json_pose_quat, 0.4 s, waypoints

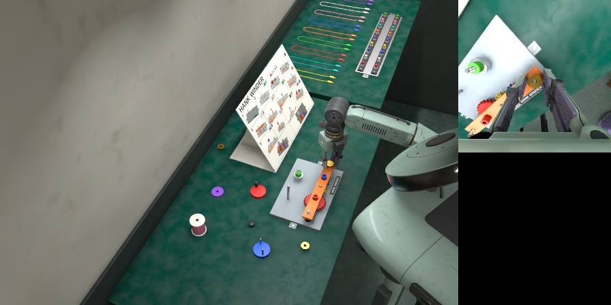R 610 -207 69, 0 0 -100, -26 -97 0, 31. Base. Camera -140 713 1361, 57 -38 -73, -60 -80 -6
{"arm": {"position": [0.610, -0.207, 0.069], "rotation": [0.002, 0.991, -0.131, -0.001], "gripper": 0.031}, "base": [0.000, 0.000, 0.000]}

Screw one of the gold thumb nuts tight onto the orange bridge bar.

{"arm": {"position": [0.610, -0.207, 0.070], "rotation": [0.002, 0.998, -0.070, -0.001], "gripper": 0.000}}
